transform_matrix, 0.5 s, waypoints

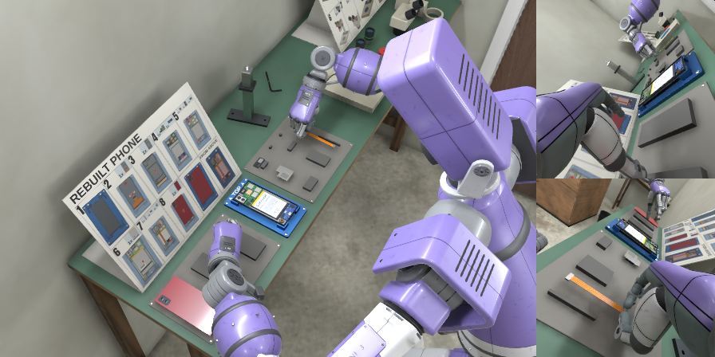R 545 -243 16, 0 2 -100, 0 100 2, 1, tips 18 34 106, 19 57 109, 7 44 65, -10 42 58. L 520 193 58, 47 -27 -84, -31 84 -44, 55, tips 15 1 125, 15 -94 126, 6 -44 74, -10 -40 66. Base. Camera 87 708 1159, 32 -52 -79, -85 -53 0
right matrix: -1.000 0.001 0.000 0.545 0.001 1.000 0.025 -0.243 0.000 0.025 -1.000 0.016; gripper: 0.001; thumb: 0.018 0.034 0.106; index: 0.019 0.057 0.109; middle: 0.007 0.044 0.065; ring: -0.010 0.042 0.058
left matrix: -0.828 -0.309 0.467 0.520 -0.466 0.844 -0.267 0.193 -0.311 -0.439 -0.843 0.058; gripper: 0.055; thumb: 0.015 0.001 0.125; index: 0.015 -0.094 0.126; middle: 0.006 -0.044 0.074; ring: -0.010 -0.040 0.066
base: 0.000 0.000 0.000

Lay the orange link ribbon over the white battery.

right matrix: -1.000 0.001 -0.001 0.545 0.001 1.000 0.025 -0.149 0.001 0.025 -1.000 0.038; thumb: 0.018 0.037 0.104; index: 0.020 0.052 0.106; middle: 0.007 0.045 0.064; ring: -0.010 0.041 0.058
left matrix: -0.828 -0.309 0.467 0.520 -0.466 0.844 -0.267 0.194 -0.311 -0.439 -0.843 0.058; index: 0.015 -0.095 0.126
